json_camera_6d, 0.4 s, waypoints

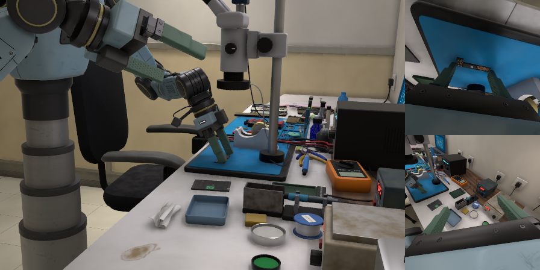R -41 -108 657, 81 30 50, 56 -17 -81, 110. L 61 51 1174, 42 90 8, 27 -21 94, 73. Camera 341, 2 -97 -22
{"right": {"position": [-0.041, -0.108, 0.657], "rotation": [0.157, -0.939, 0.305, 0.564, -0.169, -0.809], "gripper": 0.110}, "left": {"position": [0.061, 0.051, 1.174], "rotation": [-0.863, 0.376, 0.337, 0.274, -0.211, 0.938], "gripper": 0.073}}

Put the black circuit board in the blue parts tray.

{"right": {"position": [-0.040, -0.107, 0.658], "rotation": [0.158, -0.939, 0.305, 0.564, -0.168, -0.808], "gripper": 0.110}, "left": {"position": [0.061, 0.048, 1.174], "rotation": [-0.866, 0.370, 0.337, 0.272, -0.218, 0.937], "gripper": 0.071}}
